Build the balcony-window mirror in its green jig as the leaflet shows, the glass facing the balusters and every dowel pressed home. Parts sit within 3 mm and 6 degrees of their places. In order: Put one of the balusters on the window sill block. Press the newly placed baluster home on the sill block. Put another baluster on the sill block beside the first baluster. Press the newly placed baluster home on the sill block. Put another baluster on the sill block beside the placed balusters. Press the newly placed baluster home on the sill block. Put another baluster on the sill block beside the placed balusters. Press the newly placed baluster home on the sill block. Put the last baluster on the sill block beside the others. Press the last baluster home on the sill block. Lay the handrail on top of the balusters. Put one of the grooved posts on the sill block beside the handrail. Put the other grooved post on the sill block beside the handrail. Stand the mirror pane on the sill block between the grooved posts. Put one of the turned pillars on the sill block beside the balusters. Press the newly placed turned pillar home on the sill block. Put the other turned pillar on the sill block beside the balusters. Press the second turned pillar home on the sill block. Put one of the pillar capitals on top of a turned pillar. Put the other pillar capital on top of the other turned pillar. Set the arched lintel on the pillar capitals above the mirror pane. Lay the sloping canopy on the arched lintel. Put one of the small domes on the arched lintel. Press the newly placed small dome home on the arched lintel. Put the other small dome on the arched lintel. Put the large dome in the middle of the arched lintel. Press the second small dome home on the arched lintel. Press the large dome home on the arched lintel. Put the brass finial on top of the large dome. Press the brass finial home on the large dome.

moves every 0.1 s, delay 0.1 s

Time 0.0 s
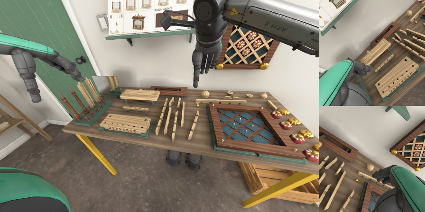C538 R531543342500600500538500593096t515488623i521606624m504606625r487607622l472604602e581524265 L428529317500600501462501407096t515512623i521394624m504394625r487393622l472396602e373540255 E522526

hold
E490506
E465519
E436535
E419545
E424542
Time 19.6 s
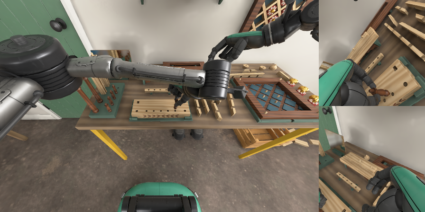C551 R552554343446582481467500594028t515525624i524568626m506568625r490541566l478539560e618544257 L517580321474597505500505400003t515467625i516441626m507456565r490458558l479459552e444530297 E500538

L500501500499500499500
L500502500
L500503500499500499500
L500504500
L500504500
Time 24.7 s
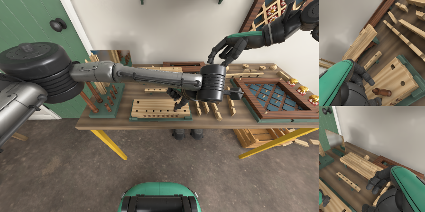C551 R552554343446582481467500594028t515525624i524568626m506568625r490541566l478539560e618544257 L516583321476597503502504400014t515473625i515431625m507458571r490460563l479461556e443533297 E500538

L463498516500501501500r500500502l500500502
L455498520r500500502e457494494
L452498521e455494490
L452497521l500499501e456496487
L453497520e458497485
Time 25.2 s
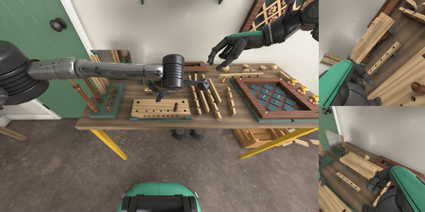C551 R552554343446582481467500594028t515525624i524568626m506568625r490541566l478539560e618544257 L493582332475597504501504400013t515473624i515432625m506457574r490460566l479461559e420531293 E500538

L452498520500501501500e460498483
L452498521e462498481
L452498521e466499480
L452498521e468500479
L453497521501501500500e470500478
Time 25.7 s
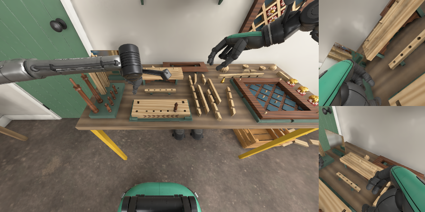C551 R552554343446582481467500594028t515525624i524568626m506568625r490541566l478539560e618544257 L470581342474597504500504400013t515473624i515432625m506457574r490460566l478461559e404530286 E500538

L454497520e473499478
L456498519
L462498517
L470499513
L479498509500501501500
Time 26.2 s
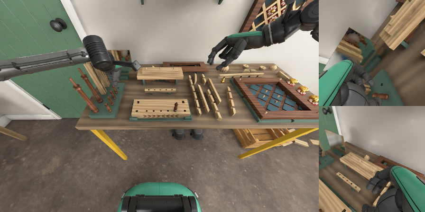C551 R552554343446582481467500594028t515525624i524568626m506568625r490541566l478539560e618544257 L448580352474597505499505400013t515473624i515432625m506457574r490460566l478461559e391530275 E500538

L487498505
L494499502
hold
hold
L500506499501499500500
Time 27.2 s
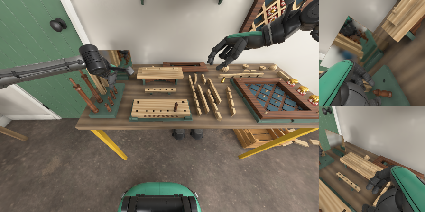C551 R552554343446582481467500594028t515525624i524568626m506568625r490541566l478539560e618544257 L443586354474596506500507400013t515473624i515432625m506457574r490460566l478461559e388533272 E500538

L500506500t500496500i500504500
L500503500i500504500
Lt500496500i500505500
Lt500497500i500505500
Lt500497500i500505500
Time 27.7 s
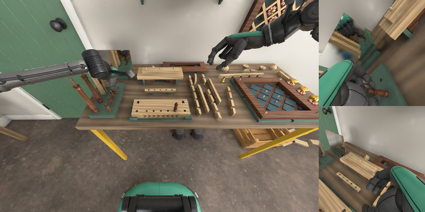C551 R552554343446582481467500594028t515525624i524568626m506568625r490541566l478539560e618544257 L443589354474596506500507400005t515468624i516438626m506457574r490460566l478461559e388534272 E500538

Lt500497500i500505500
Lt500499500i500502500
Lt501495498i501505498m500500499r500500499
L500498500t501490497i502509496m501500497r500500497l501500497
L500490500t501489496i502510496e500493500
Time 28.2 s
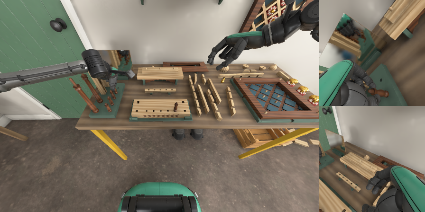C551 R552554343446582481467500594028t515525624i524568626m506568625r490541566l478539560e618544257 L443589354474596506500507400003t515467624i516441625m506457574r490460565l478461559e388534272 E500538

L502482499t501489497m500500497r500500497
L506481496m500500497r500500497l501500498
L513485493i501510497m500500497l500500498
L523491489m500500497r500500497l500500498
L532495485m500500497l500500498
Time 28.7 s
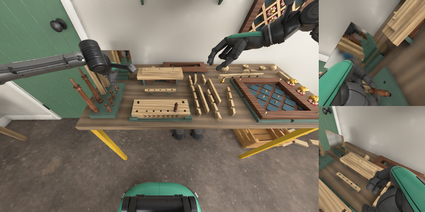C551 R552554343446582481467500594028t515525624i524568626m506568625r490541566l478539560e618544257 L446581352474596507500507400002t515466624i516441625m507457569r491460561l479461555e389531273 E500538

L541496481m500500497r500500497l500499498e518496518
L547496478e524495522
L550496476m500500497r499499498l500499498e528497523
L551496475e533498524
L551495475e535497523
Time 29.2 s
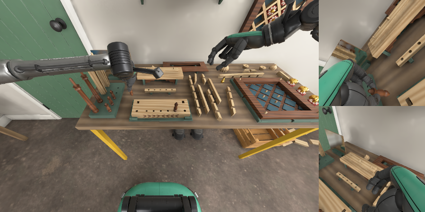C551 R552554343446582481467500594028t515525624i524568626m506568625r490541566l478539560e618544257 L469579340474596507500507400002t515466624i516441625m507456564r490459557l479460552e399530282 E500538

L550496475m500499499r500499499l500499499e538498522
L551496476e544498521
L550497476
L546496478r500498499
L541496480e541493510
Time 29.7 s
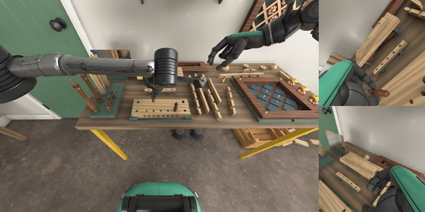C551 R552554343446582481467500594028t515525624i524568626m506568625r490541566l478539560e618544257 L498577326474596506500506400003t515466624i516441625m507455563r490458556l478458551e425529295 E500538

L533499484e534486506
L524502488e525490503
L513507493499501500500
L506510497
hold
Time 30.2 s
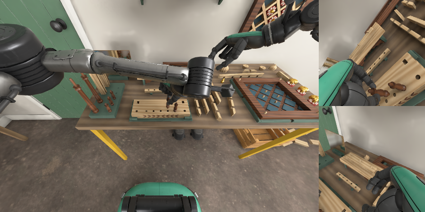C551 R552554343446582481467500594028t515525624i524568626m506568625r490541566l478539560e618544257 L509579321474596506500506400003t515466624i516441625m507455563r490457556l478458551e436526297 E500538

L500502499
hold
hold
hold
L500501500501500500500
L501502499
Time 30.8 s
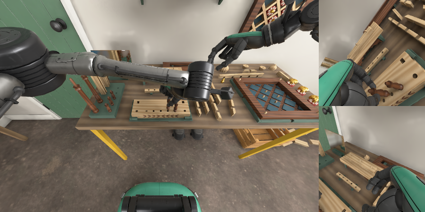C551 R552554343446582481467500594028t515525624i524568626m506568625r490541566l478539560e618544257 L509580321474596506499506400003t515466624i516441625m507455563r490457556l478458551e436527297 E500538

L501503499
L500504500
L500504500
L500504500
L500504499
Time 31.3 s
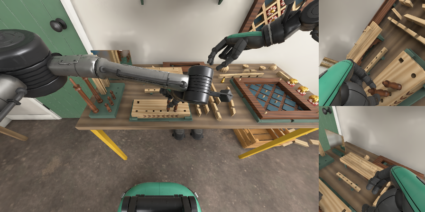C551 R552554343446582481467500594028t515525624i524568626m506568625r490541566l478539560e618544257 L510582321474596506499506400003t515466624i516441625m507455563r490457556l478458551e437528297 E500538

L500505499
L500505500
L500504500
hold
hold
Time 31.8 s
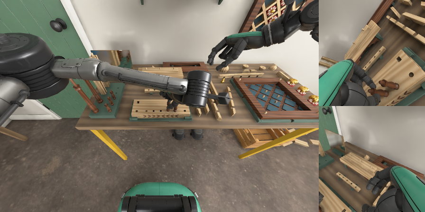C551 R552554343446582481467500594028t515525624i524568626m506568625r490541566l478539560e618544257 L510585321474596506499506400003t515466624i516441625m507455563r490457556l478458551e437529297 E500538

L500500500
hold
Lt500492498i501507498
L500500500500498500500t500497499i500503499
L500500499500497500500t500501500i500499500
L500499499t500501500i500499500
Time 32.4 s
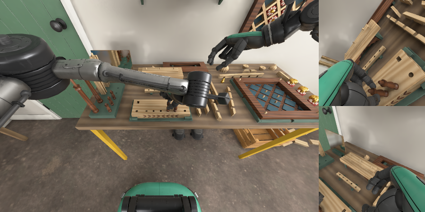C551 R552554343446582481467500594028t515525624i524568626m506568625r490541566l478539560e618544257 L510585320474596506502506400004t515467624i516440625m507455563r490457556l478458551e438529297 E500538

Lt501502500i500498500
hold
Lt500501500
L499497500i500499500m500501503r500501502l500501501
L499495501500502500500i500498500m500501507r500502506l501502505
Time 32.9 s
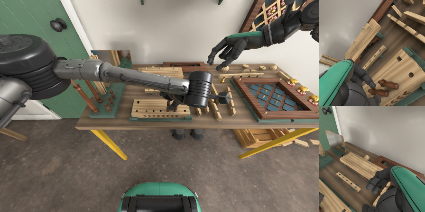C551 R552554343446582481467500594028t515525624i524568626m506568625r490541566l478539560e618544257 L509584320474596506502506400007t515469624i516438625m507456563r490457556l478459551e437529297 E500538

L499494501t500498500i500503500m499501511r500503510l501502509
L499494500t500496500i500505500
L500494499t500496500
L500496499t500496500i501505500
Lt500496500i501505500
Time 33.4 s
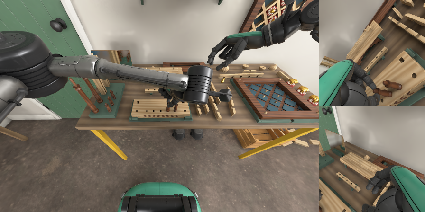C551 R552554343446582481467500594028t515525624i524568626m506568625r490541566l478539560e618544257 L509582321474596506500506400001t515465624i516442625m506457574r490460566l479461560e437528297 E500538

L499502500t500496500i501505500
L500504500t500498499i500503499
L500506500t501494498i501507497m500500498r500500499l500500499
L500507500t502489496i502512495m501500497r500500497l500500497
L499509500t502488496i502513495l501500497
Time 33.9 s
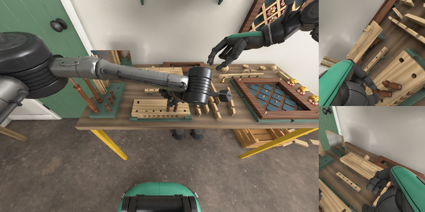C551 R552554343446582481467500594028t515525624i524568626m506568625r490541566l478539560e618544257 L509582321474596507500507400000t515463624i516445625m506457573r490460565l479461559e437529297 E500538

L499511499m500500497r500500497
L500500501500500500500m500500497r500500497l501499498
L500499500m500500497l500500498
Lm500500497r500500497l500500498
Lt502488496m500500497r500500497l500500498
